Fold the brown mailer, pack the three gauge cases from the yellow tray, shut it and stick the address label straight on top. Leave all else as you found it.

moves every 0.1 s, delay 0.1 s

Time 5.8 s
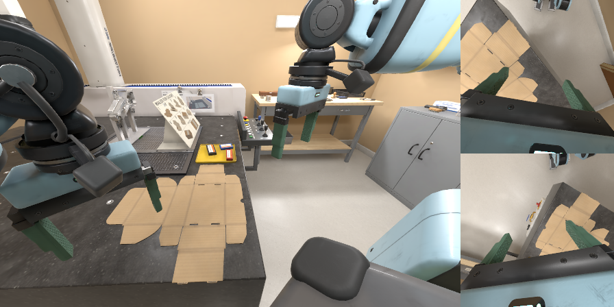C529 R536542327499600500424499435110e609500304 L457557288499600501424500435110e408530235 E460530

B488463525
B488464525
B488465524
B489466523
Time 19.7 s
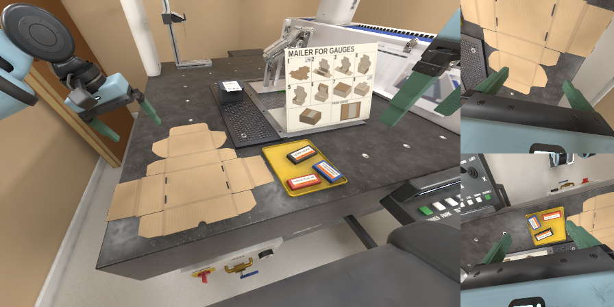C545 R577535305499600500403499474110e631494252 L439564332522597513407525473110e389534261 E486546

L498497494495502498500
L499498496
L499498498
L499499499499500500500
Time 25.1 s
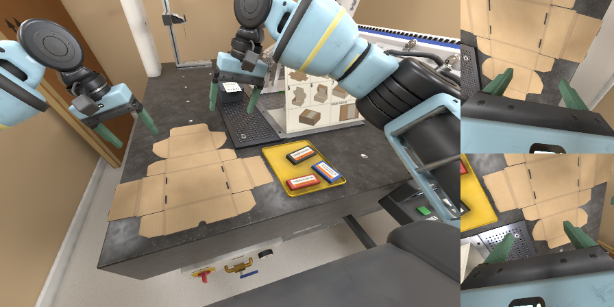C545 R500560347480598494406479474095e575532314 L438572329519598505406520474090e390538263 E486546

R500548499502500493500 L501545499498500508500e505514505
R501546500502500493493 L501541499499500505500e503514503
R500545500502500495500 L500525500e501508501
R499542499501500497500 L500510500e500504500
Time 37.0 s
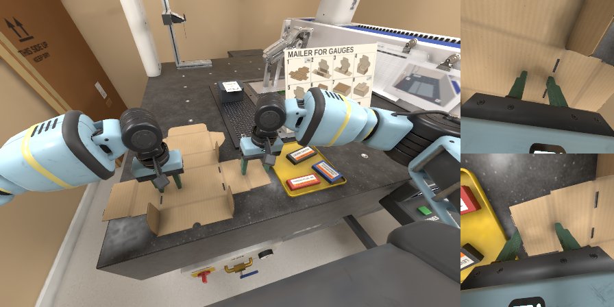C545 R520602328494600498404494474069e598550309 L456603312499600500404499472040e394549266 E486546

R493491499
R493489499
R492489498
R491490498
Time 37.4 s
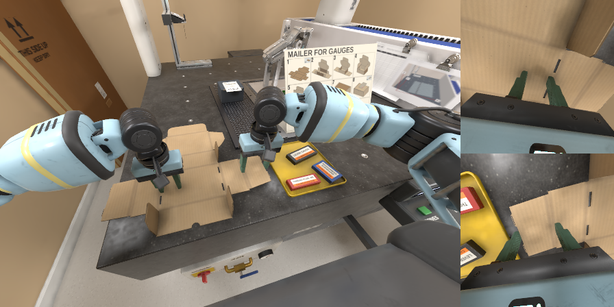C545 R519598328494600498404494474069e597549309 L456603312499600500404499472040e394549266 E486546

R492493498
hold
hold
hold
R487491498499500505505
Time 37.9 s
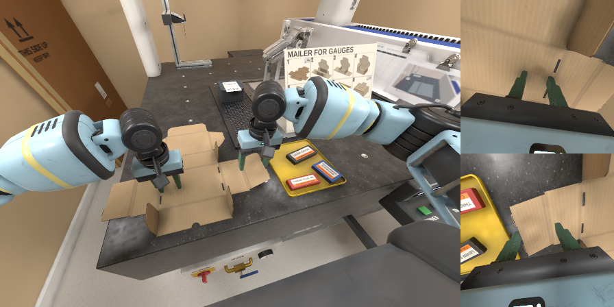C545 R518595328495600498403494475070e596547310 L456603312499600500404499472040e394549266 E486546

R479482496498500508515
R473479495497500511500
R469481494497499514515e495497502
R501501501500500499500 L500501501500500500500
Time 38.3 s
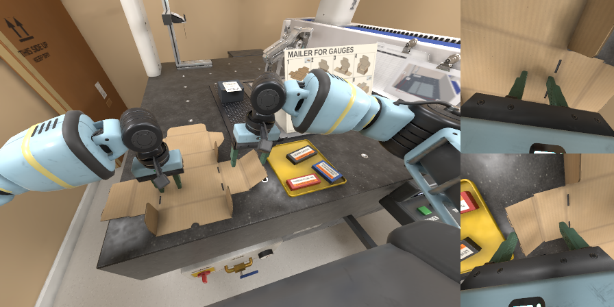C545 R512589326486599496404486475085e594546310 L456603312499600500404499472040e394549266 E486546

L499500501
hold
hold
hold
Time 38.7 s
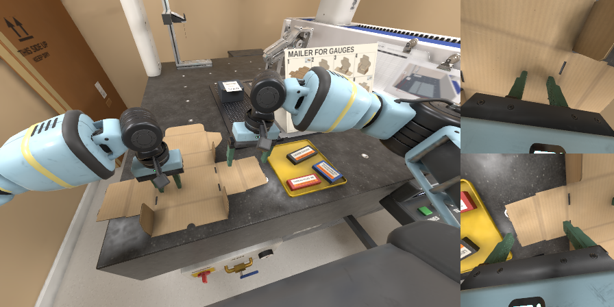C545 R512589326487599496404487475100e594545310 L456603312499600500404499472040e394549266 E486546

R512513503501500498470
R522524505501500496500
R517526503501500496500
R505522501
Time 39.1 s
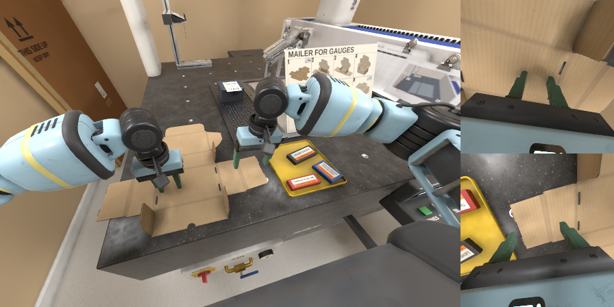C545 R517594327490599497404489475080e598547309 L456603312499600500404499472040e395549266 E486546

R499515500501500499500 L500503500499501500500
R498508500 L500505500499503500500
R499504500 L500506500
hold
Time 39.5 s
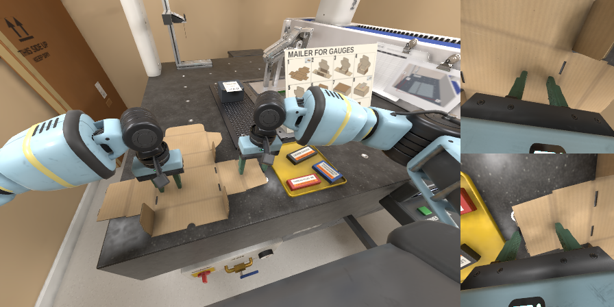C545 R518601328492600498404492475070e598550309 L456603312499600500403499474040e395549266 E486546

hold
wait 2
R496500500
R492500499
R492499499
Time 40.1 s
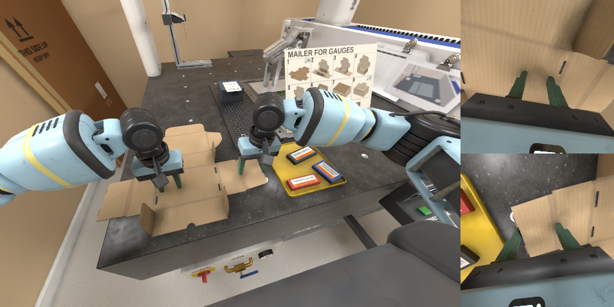C545 R517602327492600498404492475070e597551309 L456603312499600500403499475040e395549266 E486546

R493497499
R490493498
R488489498
R489488498
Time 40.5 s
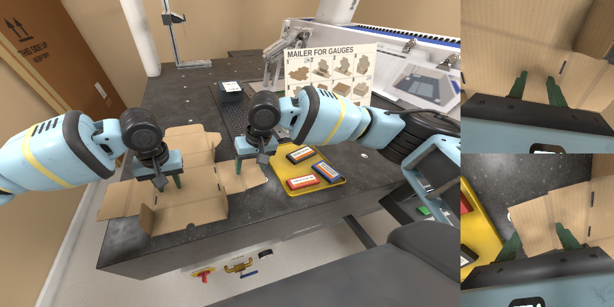C545 R515600327493600498403493475071e594550310 L455603312499600500403499475040e394549266 E486546

R491490498
R493494498
R495498499499499501500
R496501499
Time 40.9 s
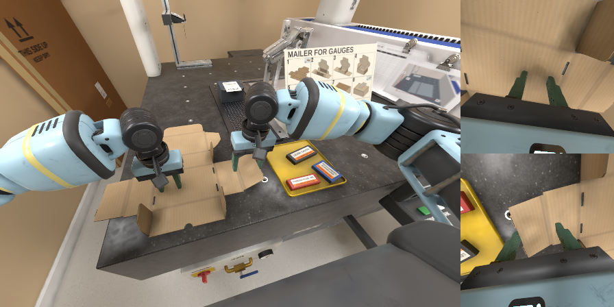C545 R513595327493600499403493475071e592548311 L456603312499600500403499475040e394549266 E486546

hold
R495500499500500502504
R489492498499500504500
R483483497498499507510
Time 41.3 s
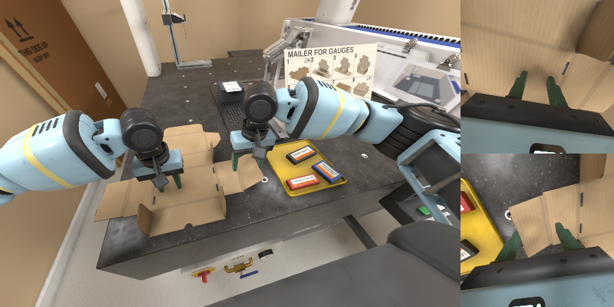C545 R513595326493600498403493475075e592548311 L456603312499600500403499475040e394549266 E486546

R476480495498499511500
R472481495497500514514
R468485493495500518500
R466489493495500520510
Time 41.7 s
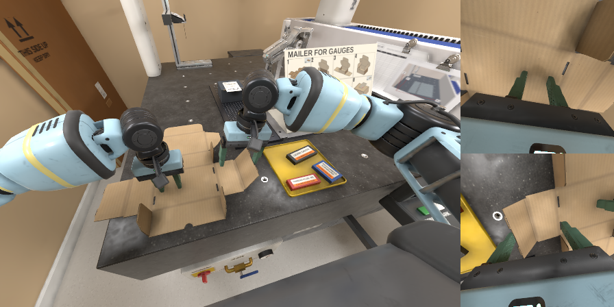C545 R504587324480598495405480475100e590547312 L456603312499600500403499475040e395549266 E486546

R468494493495500522500
R471498493494499523500e509520495
R478505495494499522500
R487509497496500517500
